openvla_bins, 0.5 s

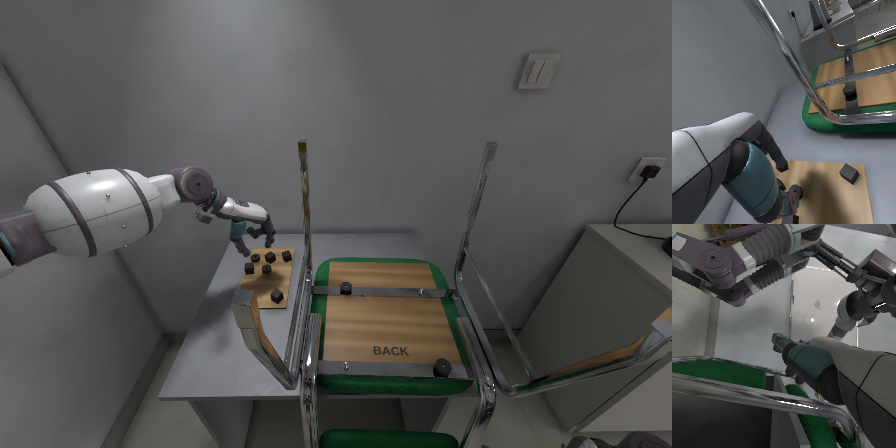R 320 450 583, -69 -6 72, -72 8 -69, 0, tips 83 118 98, 33 101 130, 7 105 137. L -225 65 802, 1 82 57, -82 34 -47, 25, tips 22 -26 153, 22 -90 155, 9 -55 93. Base. Head 0 35. Camera 1401, 0 -81 -58

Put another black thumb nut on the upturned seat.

128 128 128 128 128 128 0 128 128 128 128 128 128 128 128 128 118 152 173 129 110 116 54 128 128 128 128 128 128 128 128 128 128 128 128 128 128
